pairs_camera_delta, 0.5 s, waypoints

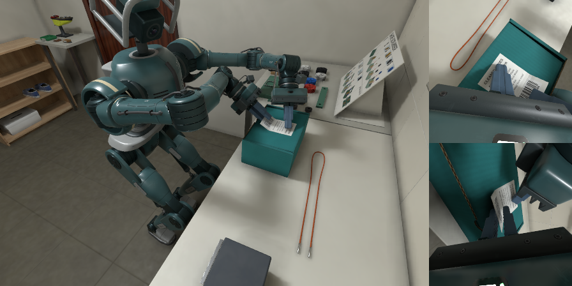R 181 -89 802, 74 67 6, 47 -45 -76, 12. L 250 -62 772, -3 100 -3, -100 -2 9, 0. Base. Camera 582, -4 -76 -64

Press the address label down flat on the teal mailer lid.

R: position x=-21 y=-12 z=+3 rotation rx=+0.0 ry=-0.4 rz=-0.4 grip=-1 | L: position x=+1 y=+3 z=+1 rotation rx=+0.3 ry=-0.1 rz=+0.0
